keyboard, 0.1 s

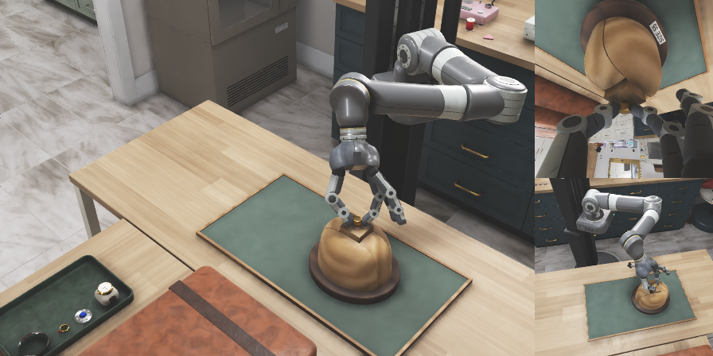R 171 1016 1117, 2 82 -58, 100 -1 3, 14, tips 0 -18 175, 30 94 176, 0 19 177, -30 95 176. Base. Camera 1198, -2 62 78, 100 3 0

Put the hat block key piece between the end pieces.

> f5 w1 x14
